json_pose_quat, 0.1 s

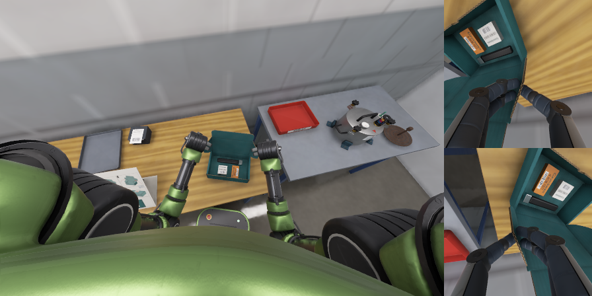R 486 -139 207, 31 29 -90, -46 88 13, 0, tips 0 -9 145, 12 5 145, -12 10 146. L 489 145 207, 31 -30 -90, 47 87 -12, 0, tips 0 10 144, 12 -6 144, -12 -9 145. Base. Camera 96 8 952, 46 6 -89, 12 -99 0
{"right": {"position": [0.486, -0.139, 0.207], "rotation": [0.191, -0.219, 0.951, 0.110], "gripper": 0.000, "thumb": [0.000, -0.009, 0.145], "index": [0.012, 0.005, 0.145], "middle": [-0.012, 0.010, 0.146]}, "left": {"position": [0.489, 0.145, 0.207], "rotation": [0.190, 0.225, 0.949, -0.110], "gripper": 0.000, "thumb": [0.000, 0.010, 0.144], "index": [0.012, -0.006, 0.144], "middle": [-0.012, -0.009, 0.145]}, "base": [0.000, 0.000, 0.000]}

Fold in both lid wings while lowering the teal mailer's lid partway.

{"right": {"position": [0.481, -0.127, 0.207], "rotation": [0.196, -0.116, 0.967, 0.116], "thumb": [0.000, -0.002, 0.142], "index": [0.012, 0.000, 0.143], "middle": [-0.012, 0.004, 0.143]}, "left": {"position": [0.484, 0.133, 0.207], "rotation": [0.197, 0.123, 0.966, -0.115], "thumb": [0.000, 0.004, 0.142], "index": [0.012, -0.005, 0.144], "middle": [-0.012, -0.003, 0.143]}}
